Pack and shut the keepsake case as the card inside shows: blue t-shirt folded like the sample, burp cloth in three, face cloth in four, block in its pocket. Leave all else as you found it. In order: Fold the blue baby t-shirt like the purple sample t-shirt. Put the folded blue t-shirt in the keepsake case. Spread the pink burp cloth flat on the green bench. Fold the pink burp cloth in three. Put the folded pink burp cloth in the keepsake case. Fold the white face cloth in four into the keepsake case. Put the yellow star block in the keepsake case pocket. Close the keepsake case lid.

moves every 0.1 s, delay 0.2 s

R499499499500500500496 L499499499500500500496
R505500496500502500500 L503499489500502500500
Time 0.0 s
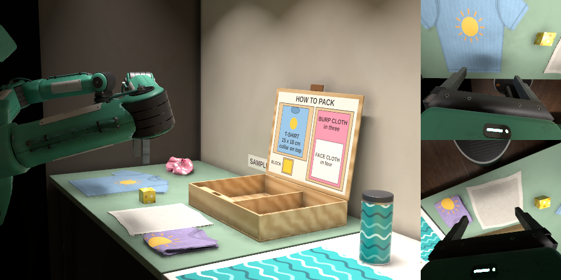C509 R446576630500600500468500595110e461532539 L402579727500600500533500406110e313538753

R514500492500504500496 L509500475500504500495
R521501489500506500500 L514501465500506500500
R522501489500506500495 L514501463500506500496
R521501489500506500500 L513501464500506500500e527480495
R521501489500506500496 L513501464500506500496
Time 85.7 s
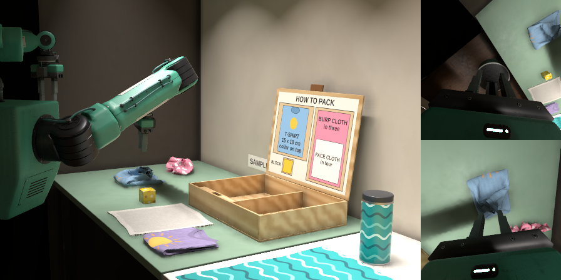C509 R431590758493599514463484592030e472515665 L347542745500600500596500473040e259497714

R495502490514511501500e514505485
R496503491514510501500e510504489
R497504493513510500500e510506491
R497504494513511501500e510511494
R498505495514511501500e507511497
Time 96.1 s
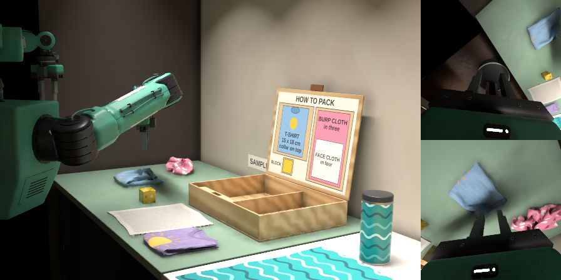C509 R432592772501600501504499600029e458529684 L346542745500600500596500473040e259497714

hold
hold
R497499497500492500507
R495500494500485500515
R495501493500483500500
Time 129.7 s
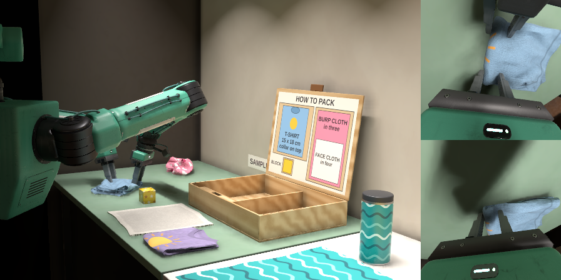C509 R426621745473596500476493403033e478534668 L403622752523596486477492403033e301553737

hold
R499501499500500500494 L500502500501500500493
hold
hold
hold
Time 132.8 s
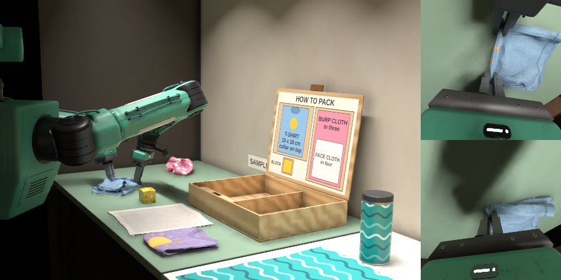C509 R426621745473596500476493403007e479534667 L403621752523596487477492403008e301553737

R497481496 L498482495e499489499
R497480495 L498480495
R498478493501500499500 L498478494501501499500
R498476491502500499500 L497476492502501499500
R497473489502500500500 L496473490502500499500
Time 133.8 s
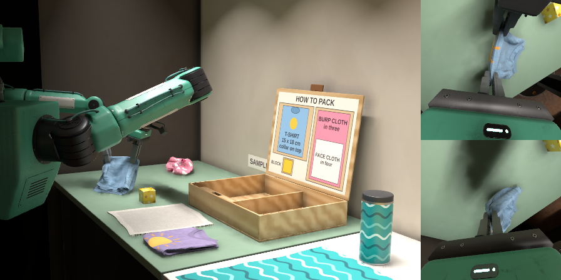C509 R424598738474596504476497403007e482522656 L401598744524597491476497403007e296539736

R498471494502500499500 L498470494502500500500
R498471495 L498472495502501500500e499483495
R498470496501500500500 L498471496502501500500
R498470496502500500500e497488493 L498471497502500499500
R498471497502501499500 L499471497502500499500
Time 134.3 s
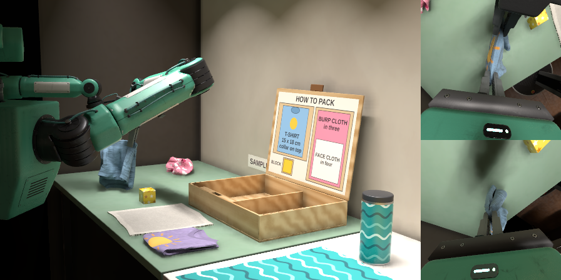C509 R423581733475597507476501403007e483516650 L400582740525597494476501403007e293529734

R498471497502501499500 L498471497502501500500
R498471497 L498471497502501500500
R499471497502500500500 L499471498e501485494
R498471498502500499500 L499471499502500499500e502485494
R498472499502501499500 L499473499
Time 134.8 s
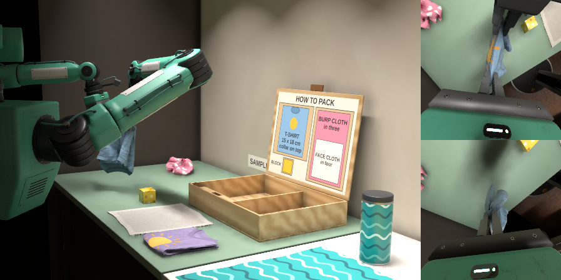C509 R423566732476596511475504403007e482510645 L400566739526597498475504403007e293521731

R498483499 L498484499
L499494500501501500500
R499500500 L499499500
hold
hold
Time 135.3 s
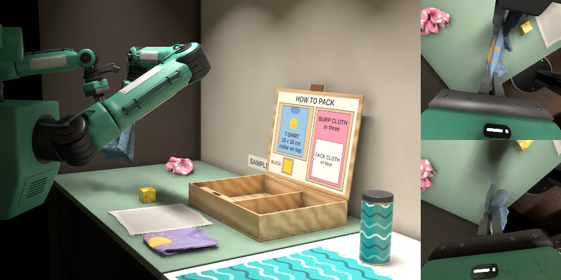C509 R422555731476596513474507404007e481506643 L400556739526596500474507404007e294516729

hold
hold
R498499499 L498499499
hold
hold
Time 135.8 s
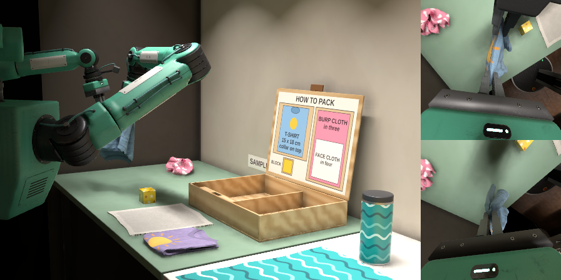C509 R422555731476596513474507404007e481506643 L400556739526596500474507404007e294516729

hold
L499499499
hold
hold
hold
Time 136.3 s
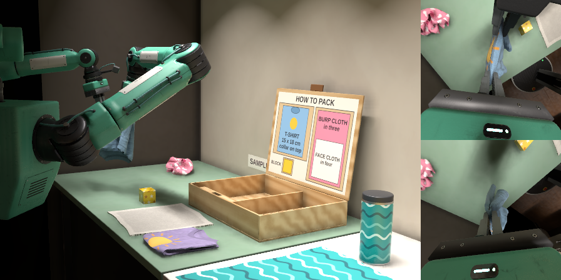C509 R422555731476596513474507404007e481506643 L400556739526596500474507404007e293516729

hold
hold
hold
hold
hold
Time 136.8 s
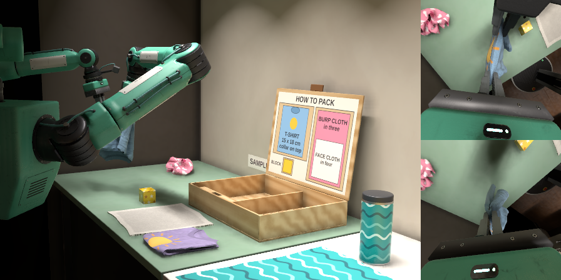C509 R422555731476596513474507404007e481506643 L400556739526596500474507404007e293516729

hold
hold
hold
B500499497
B500497489
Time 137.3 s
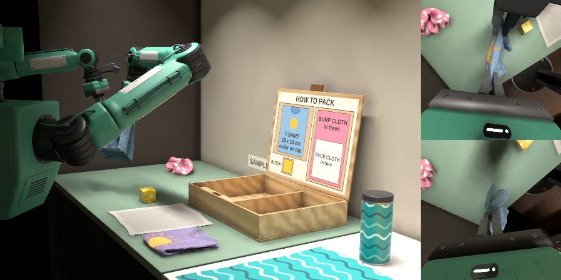C509 R422555731476596513474507404007e481506643 L400556739526596500474507404007e293516729

B500493477
B500490466
B500487456
B500485447
B499482438
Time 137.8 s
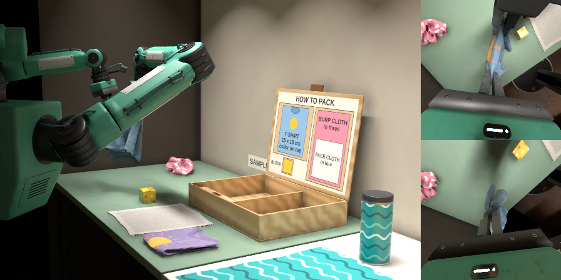C509 R432555725478596514468507405007e485506633 L410556734527596498468507405007e304516731

B499480432
B499479428
B499479424
B499478422
B499478423
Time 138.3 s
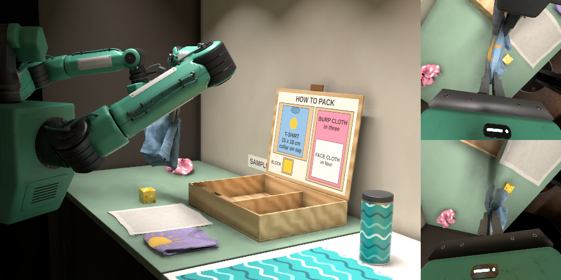C509 R468555696481596520447507416007e497506594 L449556710525596492447507416007e344516732

B499478425
B499480429
B499481435
B499483442
B500486450
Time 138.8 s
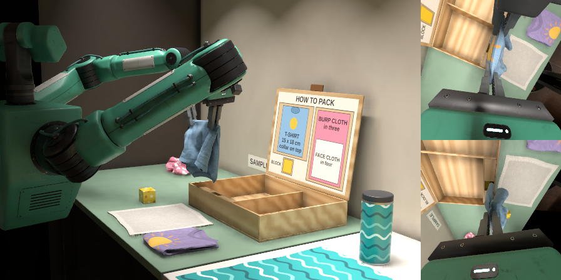C509 R500555651488596524425507434007e499506545 L485556669522597485425507435007e392516721

B500489459
B500491470
B500494481
hold
hold
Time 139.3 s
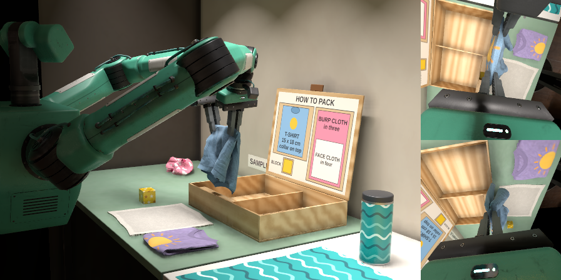C509 R512555619492596526414507449007e493506516 L501556640519597482414507449007e418516707

hold
B500500500
hold
hold
hold
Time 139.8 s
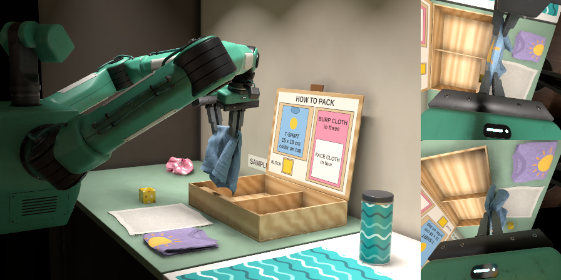C509 R513555617493596526414507450007e492506513 L502556638519596481414507450007e420516706

hold
hold
hold
hold
hold
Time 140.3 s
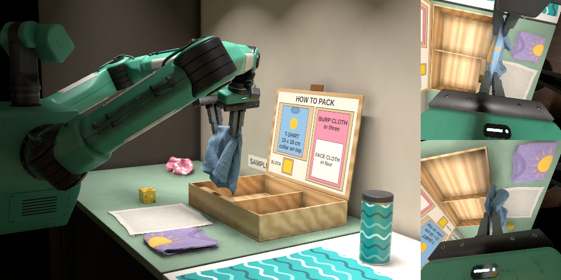C509 R513555617493596526414507450007e492506513 L502556638519596481414507450007e420516706

hold
hold
hold
hold
hold
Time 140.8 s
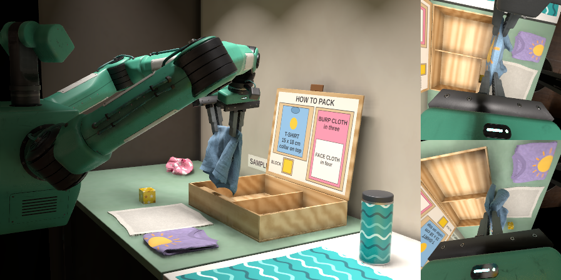C509 R513555617493596526414507450007e492506513 L502556638519596481414507450007e420516706

hold
hold
hold
hold
hold
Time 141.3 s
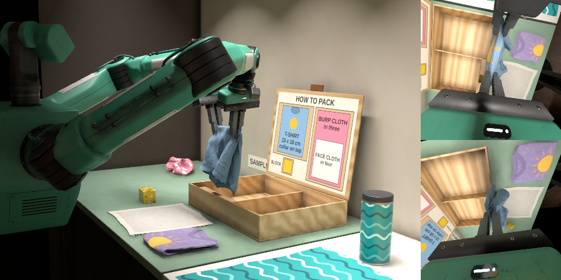C509 R513555617493596526414507450007e492506513 L502556638519596481414507450007e420516706

hold
hold
hold
hold
hold
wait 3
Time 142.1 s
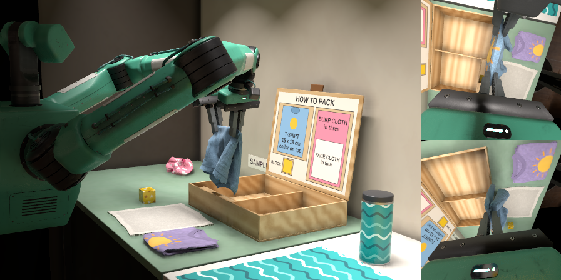C509 R513555617493596526414507450007e492506513 L502556638519596481414507450007e420516706

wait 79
R499499503 L499499503
R500499515 L500499515
R501499528501501498500 L501500528501501498500
R502500535 L502500535
R503500534501501498500 L503500535500500498500
R505500531501500498500 L505500532501500498500e492505511
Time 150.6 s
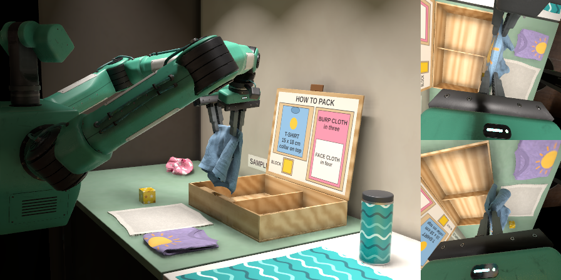C509 R514555623494596526414508450007e493505519 L503556644519596482414508450007e418517709

R506500530501500498500 L506501530501501498500e494503508
R508501529501501498500 L507500529501501498500
R509501529501501498500 L509502529501500498500
R510501528501501498500 L511502527501500498500
R512502526502501498500 L512502526501501498500
